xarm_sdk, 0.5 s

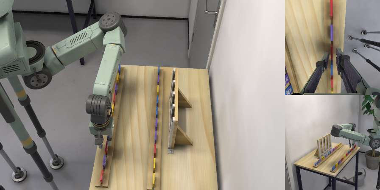R 422 -301 79, 0 0 -100, -92 39 0, 21. Base. Camera 368 -939 1156, 20 59 -78, 95 -32 0
arm.set_servo_cartesian([421.8, -301.3, 78.6, -180.0, -0.1, -113.2])
arm.set_gripper_position(146)
base.move(0.0, 0.0, 0.0)

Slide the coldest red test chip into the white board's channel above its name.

arm.set_servo_cartesian([425.3, -301.0, 64.4, -180.0, -0.1, -113.2])
base.move(0.2, 0.2, 0.0)
